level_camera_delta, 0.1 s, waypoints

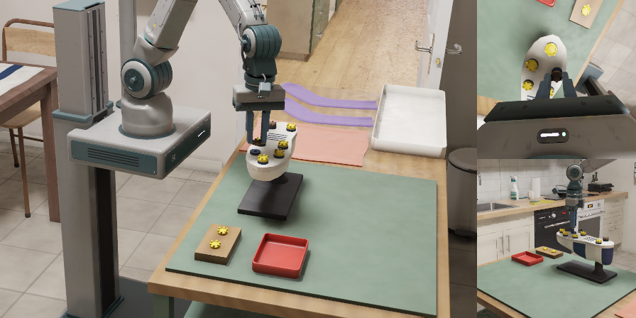R 65 627 1513, 0 100 -1, -98 0 -19, 21. Base. Camera 1712, 2 41 91, 100 -4 0

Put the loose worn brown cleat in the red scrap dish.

R509491483500499500479 B501500500
